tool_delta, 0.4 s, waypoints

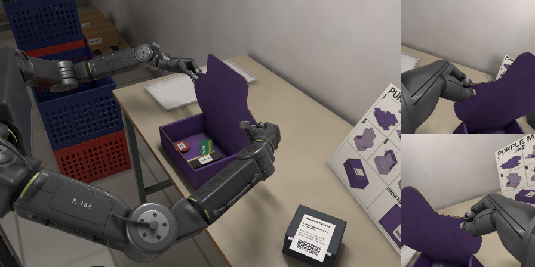R 133 603 818, -35 34 87, 92 -3 38, 0, tips 14 34 104, 17 44 105, 6 44 105, -10 43 102, -23 40 92. L -30 604 1113, 56 34 -76, -81 3 -59, 0, tips 13 -35 104, 18 -44 106, 2 -44 104, -11 -43 103, -23 -40 91. Base. Camera 802, -2 60 80, 100 3 0

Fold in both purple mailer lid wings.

R499495500483499505500t504531481i499480490m498491496r500495498l500501500 L499505500516499496501t504466480i498521490m502507496r501505498l500499500 B500500500
